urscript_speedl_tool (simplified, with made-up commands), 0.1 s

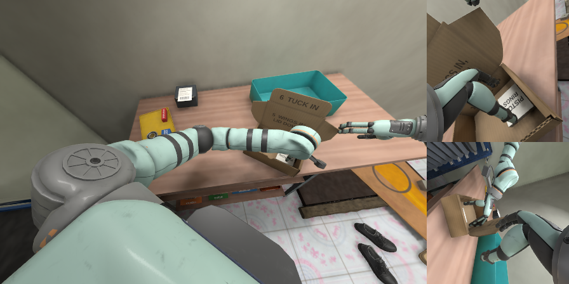R 417 386 279, -20 84 50, -94 -31 15, 60, tips 13 3 104, 18 75 106, 4 76 105. L 276 504 291, 1 100 2, -55 2 -83, 74, tips 13 4 105, 17 -83 106, 3 -83 105. Base. Head 33 50. Camera 1365, -5 82 57, 100 7 0

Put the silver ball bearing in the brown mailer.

right: speedl(in_tool([0.000, 0.000, 0.000, 0.00, 0.00, 0.00]), a=5)
right: rq_move(64)
right: set_thumb([0.000, 0.000, 0.000])
right: set_index([0.000, 0.000, 0.000])
right: set_middle([0.000, 0.000, 0.000])
left: speedl(in_tool([-0.109, 0.007, -0.096, 0.00, 0.00, -0.09]), a=5)
left: rq_move(8)
left: set_thumb([0.000, 0.012, -0.010])
left: set_index([0.000, 0.000, 0.000])
left: set_middle([0.000, 0.000, 0.000])
set_base([0.000, 0.000, 0.00])
set_head([0.00, 0.00])
